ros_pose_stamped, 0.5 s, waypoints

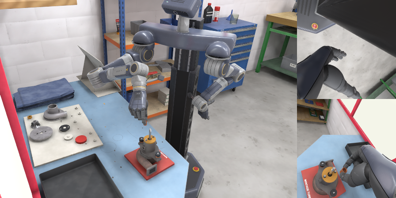R 478 -2 234, 0 21 -98, 97 23 5, 3, tips 16 33 124, 16 58 125, 7 45 63, -10 43 56, -22 42 50. L -147 185 9, -91 39 -14, -2 29 96, 96, tips 15 12 123, 21 -106 124, 4 -106 125, -13 -107 122, -28 -104 102. Base. Camera 1289 372 869, -79 -35 -50, -42 91 3
right_pose: {position: {x: 0.4777, y: -0.0018, z: 0.2340}, orientation: {x: -0.613, y: -0.782, z: -0.086, w: 0.066}}
right_gripper: {position: 0.0034}
right_thumb: {thumb_x: 0.0157, thumb_y: 0.0330, thumb_z: 0.1242}
right_index: {index_x: 0.0159, index_y: 0.0579, index_z: 0.1249}
right_middle: {middle_x: 0.0066, middle_y: 0.0449, middle_z: 0.0629}
right_ring: {ring_x: -0.0099, ring_y: 0.0430, ring_z: 0.0555}
right_little: {little_x: -0.0220, little_y: 0.0421, little_z: 0.0504}
left_pose: {position: {x: -0.1472, y: 0.1854, z: 0.0088}, orientation: {x: 0.331, y: -0.678, z: -0.497, w: 0.429}}
left_gripper: {position: 0.0960}
left_thumb: {thumb_x: 0.0151, thumb_y: 0.0120, thumb_z: 0.1231}
left_index: {index_x: 0.0211, index_y: -0.1057, index_z: 0.1242}
left_middle: {middle_x: 0.0040, middle_y: -0.1062, middle_z: 0.1253}
left_ring: {ring_x: -0.0125, ring_y: -0.1069, ring_z: 0.1215}
left_little: {little_x: -0.0281, little_y: -0.1044, little_z: 0.1022}
base: {forward: 0.0000, left: 0.0000, turn_left: 0.000}

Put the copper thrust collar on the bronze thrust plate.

right_pose: {position: {x: 0.4753, y: 0.0106, z: 0.2341}, orientation: {x: -0.600, y: -0.793, z: -0.084, w: 0.070}}
right_gripper: {position: 0.0000}
right_thumb: {thumb_x: 0.0180, thumb_y: 0.0511, thumb_z: 0.1180}
right_index: {index_x: 0.0189, index_y: 0.0437, index_z: 0.1193}
right_middle: {middle_x: 0.0066, middle_y: 0.0444, middle_z: 0.0631}
right_ring: {ring_x: -0.0103, ring_y: 0.0424, ring_z: 0.0558}
right_little: {little_x: -0.0214, little_y: 0.0416, little_z: 0.0507}
left_pose: {position: {x: -0.1471, y: 0.1852, z: 0.0091}, orientation: {x: 0.331, y: -0.678, z: -0.497, w: 0.429}}
